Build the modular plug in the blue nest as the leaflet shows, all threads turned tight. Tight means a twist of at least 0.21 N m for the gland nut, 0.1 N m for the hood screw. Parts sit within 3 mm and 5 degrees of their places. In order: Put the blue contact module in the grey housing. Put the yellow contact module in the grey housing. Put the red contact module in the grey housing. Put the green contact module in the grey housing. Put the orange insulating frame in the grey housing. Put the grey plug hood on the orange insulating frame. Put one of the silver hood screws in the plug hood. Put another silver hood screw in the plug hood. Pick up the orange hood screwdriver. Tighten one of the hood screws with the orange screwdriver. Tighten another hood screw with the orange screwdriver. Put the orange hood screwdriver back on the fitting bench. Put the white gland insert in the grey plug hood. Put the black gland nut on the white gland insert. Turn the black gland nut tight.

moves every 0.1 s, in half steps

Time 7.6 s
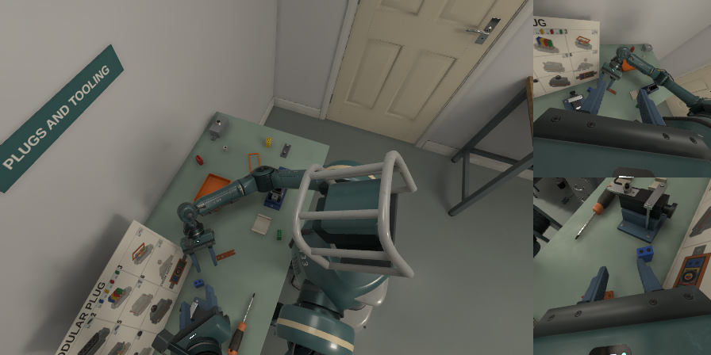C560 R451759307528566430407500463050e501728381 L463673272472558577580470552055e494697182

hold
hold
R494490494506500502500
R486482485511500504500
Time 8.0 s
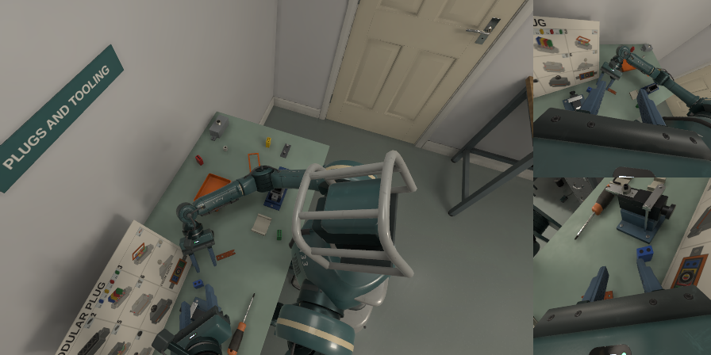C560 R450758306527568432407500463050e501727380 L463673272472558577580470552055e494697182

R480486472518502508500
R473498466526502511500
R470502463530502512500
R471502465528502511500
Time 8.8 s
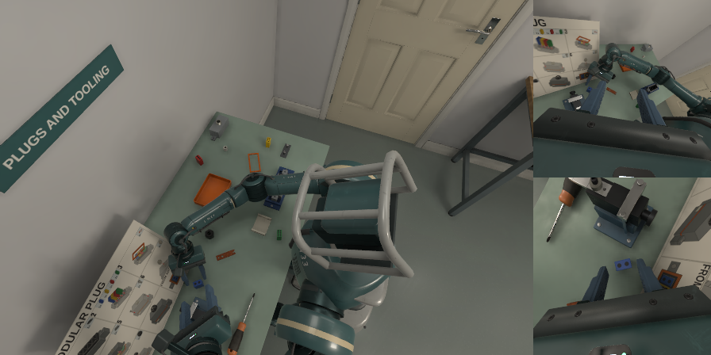C560 R442760296518586452406501465050e493717366 L463673272472558577580470552055e494697182

hold
hold
hold
R501510496500498500500
R503520491502496501500
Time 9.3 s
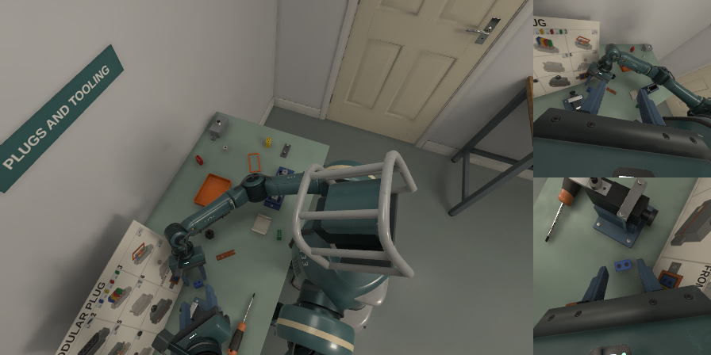C560 R443762295519586452407500464050e493717366 L463673272472558577580470552055e494697182

R504522489
R503518491500498500500
R501512496
hold
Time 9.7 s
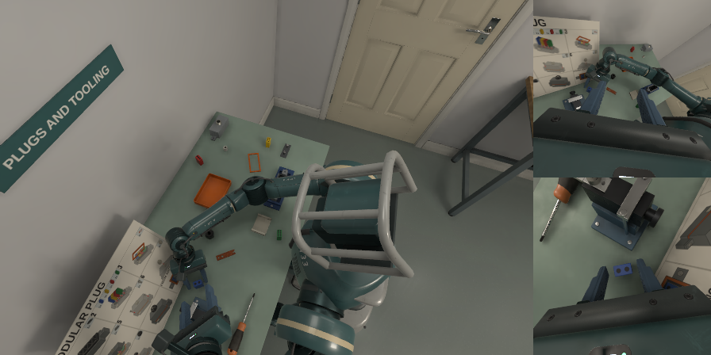C560 R443765294519586453407501463050e493718363 L463673272472558577580470552055e494697182

hold
hold
R500500500500500500460
R500500500500500500460
R500500500500500500460
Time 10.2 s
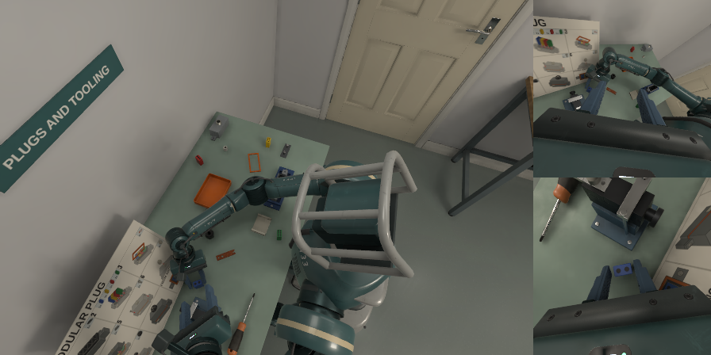C560 R443765294519586453407501463035e493718363 L463673272472558577580470552055e494697182

R500500500500500500465
hold
hold
R504488506
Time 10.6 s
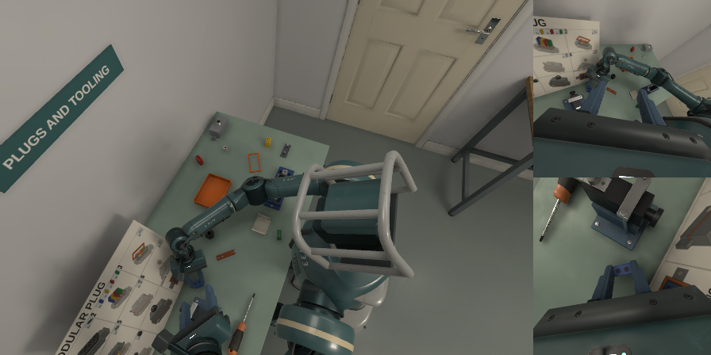C560 R443765294519586453407501463029e493718363 L463673272472558577580470552055e494697182

R512468515500504500500
R526464536500508500500
R545476561501514498500
R558488578499518497500
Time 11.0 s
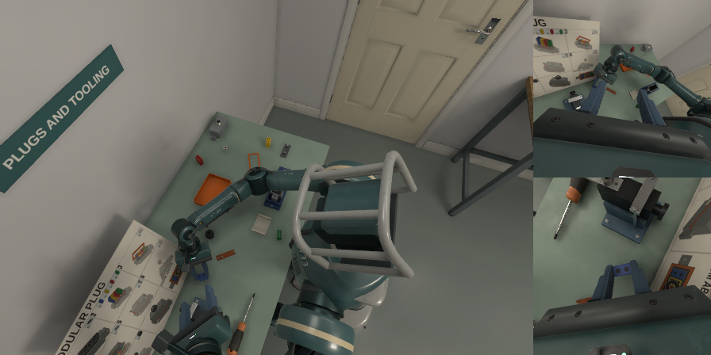C560 R449759301516586452405500469029e496719376 L463673272472558577580470552055e494697182

R563490584499518497500
R565490585499518497500
R563490582501518498500
R563492582500518500500
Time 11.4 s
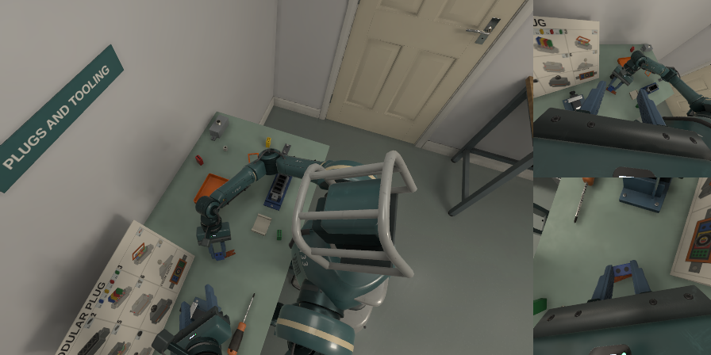C560 R462757319509586450402501482029e508723399 L463673272472558577580470552055e494697182

R561492583498518499500e576510582
R560490585499518497500
R560490585501518498500
R561490583501518498500
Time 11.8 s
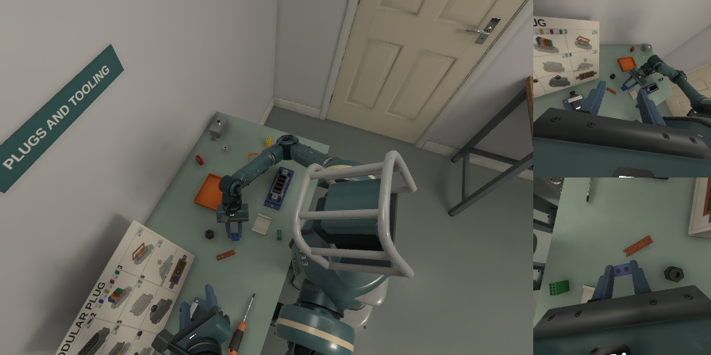C560 R475755337502586450400500496029e526723417 L463673272472558577580470552055e494697182

R561490583498520499500
R560492585498520499500
R560492585501518498500
R560490585501518498500
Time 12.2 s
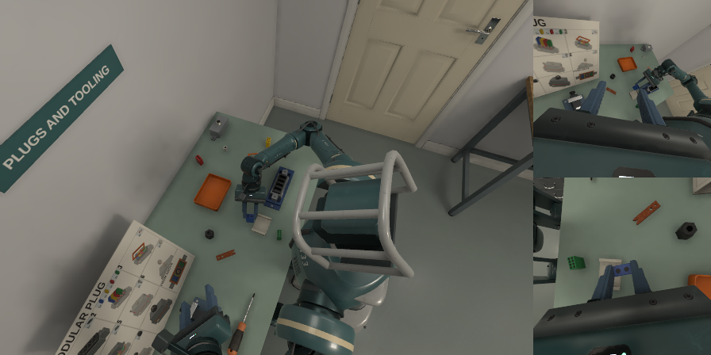C560 R489753356495586450401500511029e549718430 L463673272472558577580470552055e494697182

R561490583500518500500
R563490584500518500500
R562490586501518498500
R560492585501518498500
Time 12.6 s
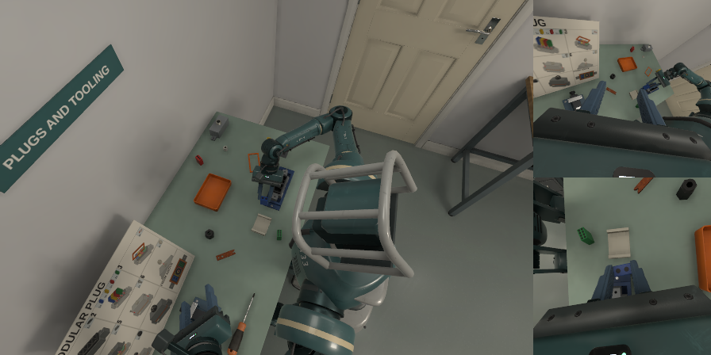C560 R502750374488586451403500524029e575702435 L463673272472558577580470552055e494697182

R560492585500518500500
R550500571500516500500
R533514547500512500500
R515520524
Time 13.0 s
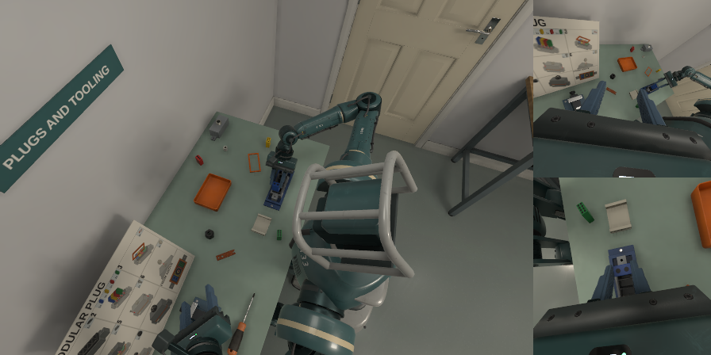C560 R513750388482586453406500535029e593684432 L463673272472558577580470552055e494697182

R506512508
R501504503501500498500
hold
R500500500
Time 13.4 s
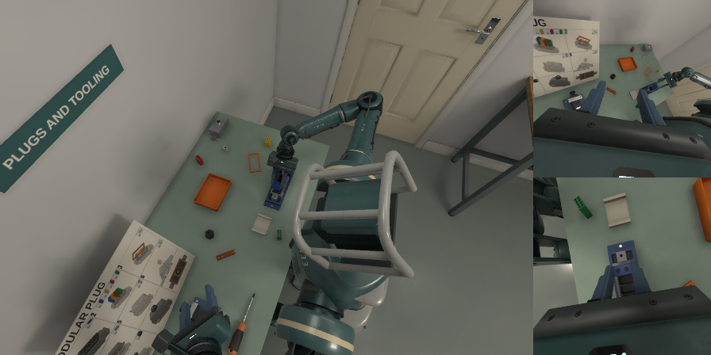C560 R513752389483587453407501536029e593683431 L463673272472558577580470552055e494697182

R502502501
R506510502499500502500
R506514502
R504512501
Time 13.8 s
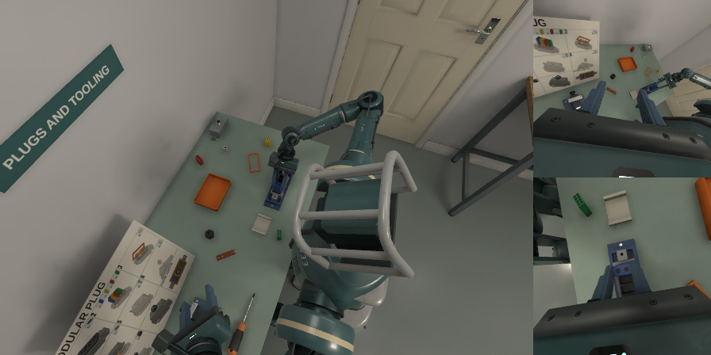C560 R514754390482586453407500536029e593683431 L463673272472558577580470552055e494697182

R502510501
R500508500
R500506500498500499500
R500504500
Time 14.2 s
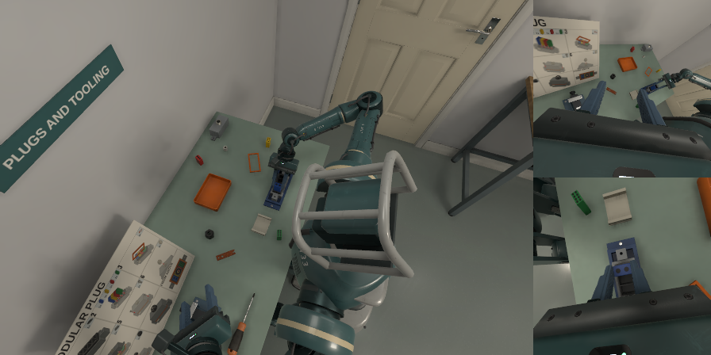C560 R514756390482586452407500536029e593683431 L463673272472558577580470552055e494697182

hold
hold
hold
R500510500
R501522498
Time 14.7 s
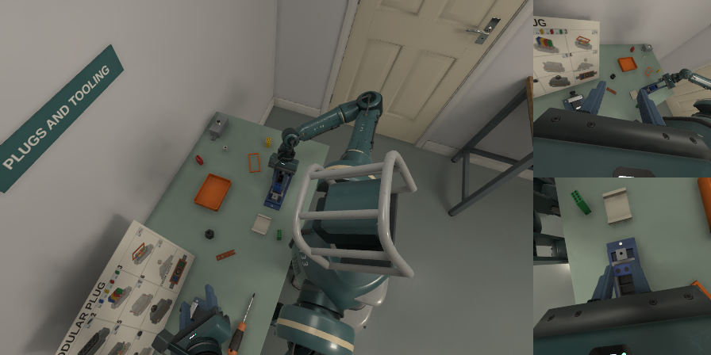C560 R514757390482586452407500536029e593683431 L463673272472558577580470552055e494697182

R501526498
R500522500
R500514500
hold
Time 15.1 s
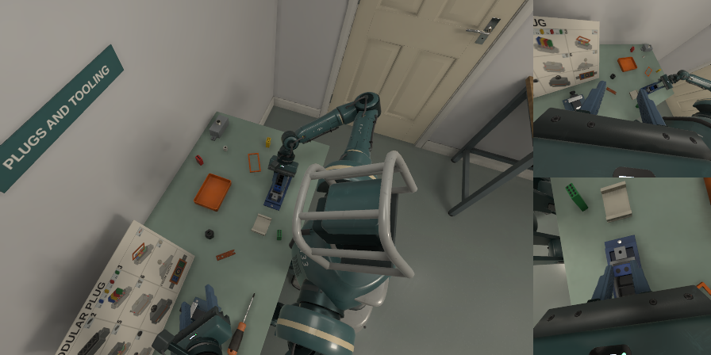C560 R514760390482586452407500536029e592685432 L463673272472558577580470552055e494697182

hold
R500508500500500500521
hold
hold
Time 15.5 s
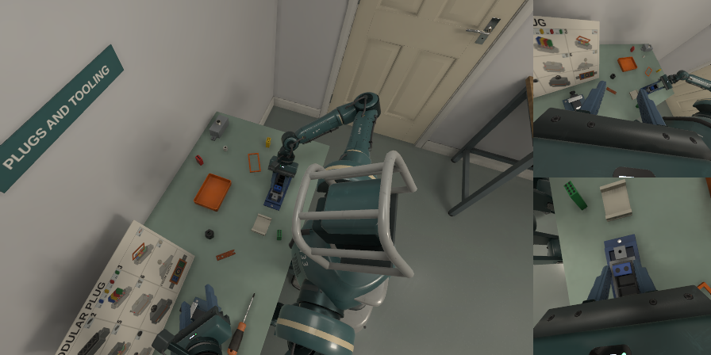C560 R514761390482586452407500536043e592685432 L463674272472558577580470552055e494697182

R500500500
hold
hold
R499496502
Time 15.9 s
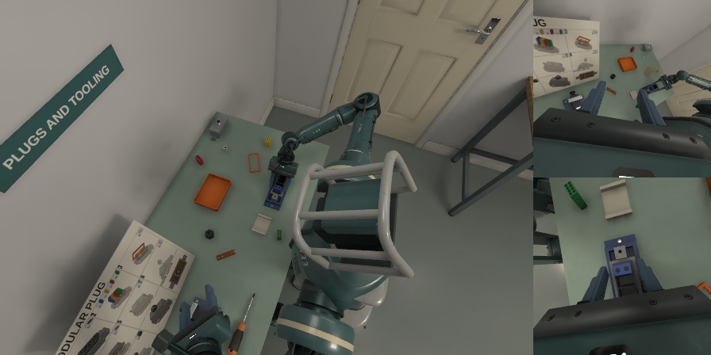C560 R514761390482586452407500536050e592685432 L463673272472558577580470552055e494697182

R498474506500504500500
R498454514499510502500
R496464532496522505500
R490486549495532509500
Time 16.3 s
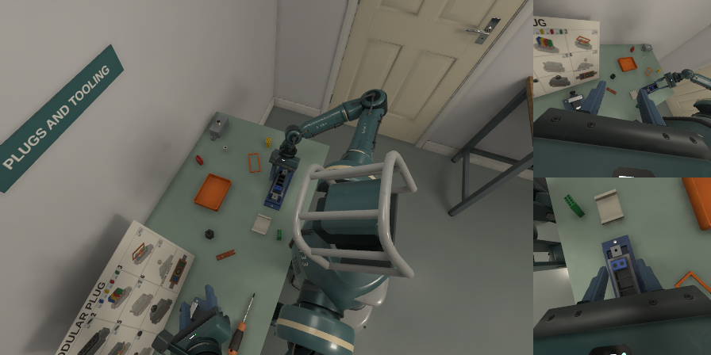C560 R513754395474585453411498546050e595680430 L463673272472558577580470552055e494697182

R489498559494536511500e529474482
R489500559494536511500
R489498558494536511500
R491498558495538509500
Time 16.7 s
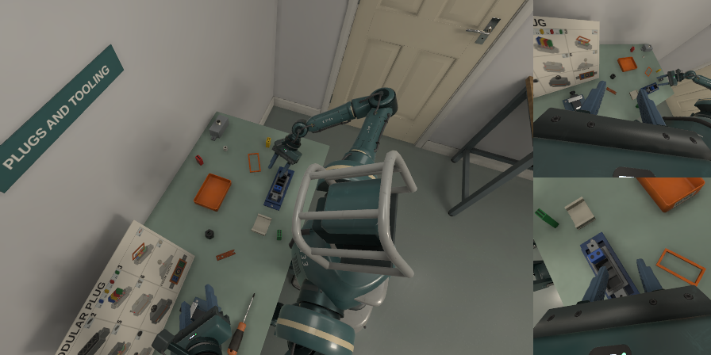C560 R511754407455580460427494568050e601675426 L463673272472558577580470552055e494697182

R491498560495538509500
R491500560494536511500
R489500559494536511500
R491500560495538509500
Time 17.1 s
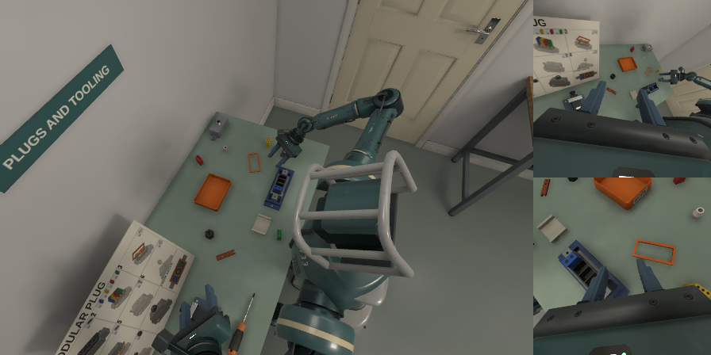C560 R509754421440574471450493586050e604673424 L463673272472558577580470552055e494697182

R490498562495538509500
R491498560494536511500
R493498561496536511500
R493498561497536509500
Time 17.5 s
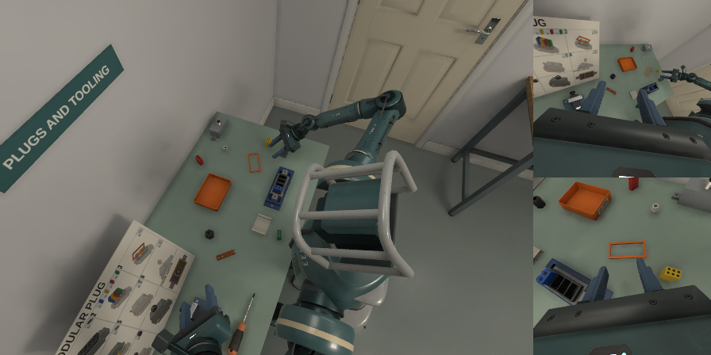C560 R507753434428568487475493597050e606674423 L463673272472558577580470552055e494697182

R494498563495538509500
R493500561494538511500
R494500563494536511500
R494500561495536509500
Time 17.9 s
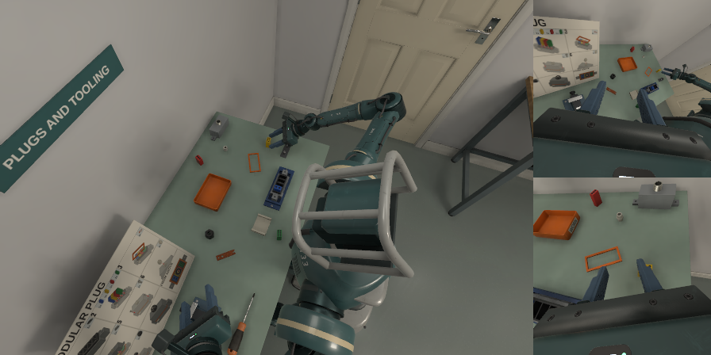C560 R506753448422562504503497600050e607677423 L463673272472558577580470552055e494697182

R494502561495536509500
R494508555497534509500
R496526537498522506500
R498540514499508502500
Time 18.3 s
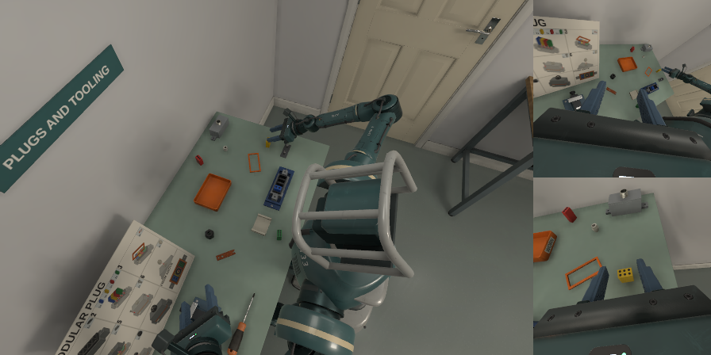C560 R505757457421559519523500597050e606680425 L463673272472558577580470552055e494697182

R499530502
hold
R502500501500500500500
hold
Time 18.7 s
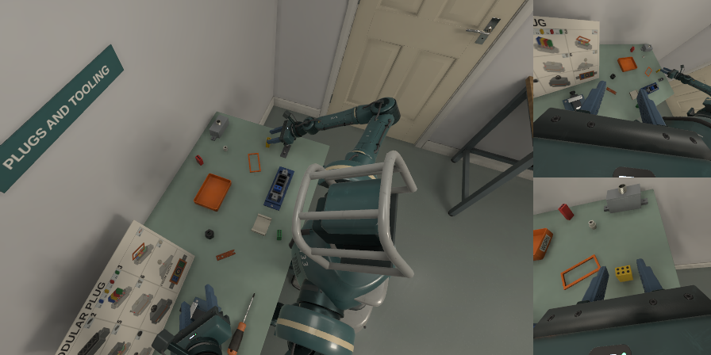C560 R505759457421558519523500597050e606684425 L463673272472558577580470552055e494697182

hold
hold
hold
R494512500
R487522500500502500500
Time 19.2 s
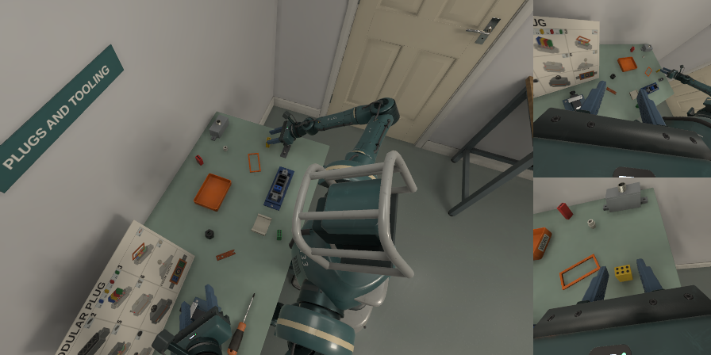C560 R505761458421558519524500597050e606685425 L463673272472558577580470552055e494697182

R483524501
R485520499
hold
R498504499
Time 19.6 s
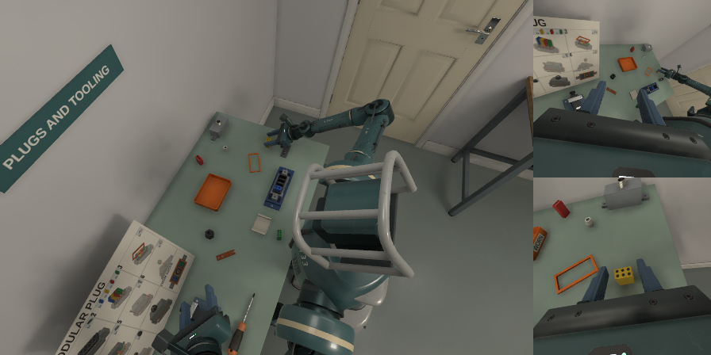C560 R502764458421558519524500597050e603688427 L463673272472558577580470552055e494697182

hold
hold
R500500500500500500460
R500500500500500500460
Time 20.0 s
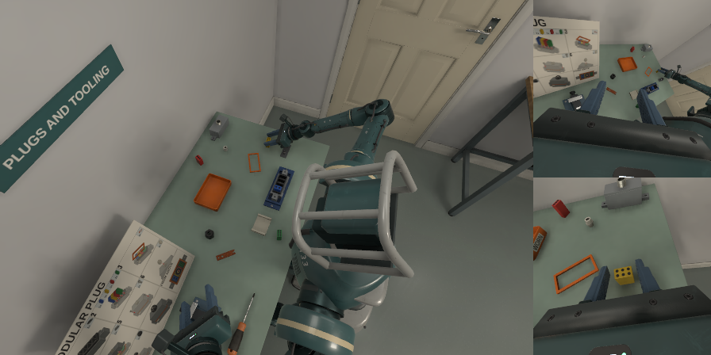C560 R502764458421558520524500597041e603688427 L463673272472558577580470552055e494697182

R500500500500500500460
R500500500500500500463
hold
hold
R500496500
